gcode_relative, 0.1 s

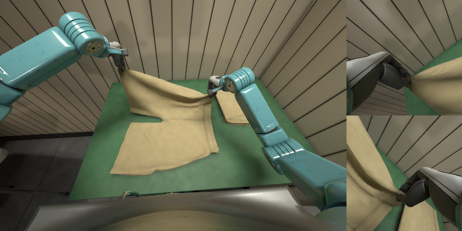R 577 -229 122, 13 0 -99, 99 3 13, 2, tips 15 30 124, 21 46 124, 5 46 125. L 626 187 261, 19 1 -98, -98 -4 -19, 0, tips 15 -35 124, 21 -47 125, 5 -47 125. Base. Head -4 54. Camera 141 -5 551, 58 -4 -81, -7 -100 0

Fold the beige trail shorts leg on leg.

T1 G91 G1 X-0.5 Y0.2 Z-0.1 A0.0 B0.0 C0.0 S0.0
T2 G91 G1 X-0.3 Y0.2 Z1.0 A0.0 B0.0 C0.0 S0.2
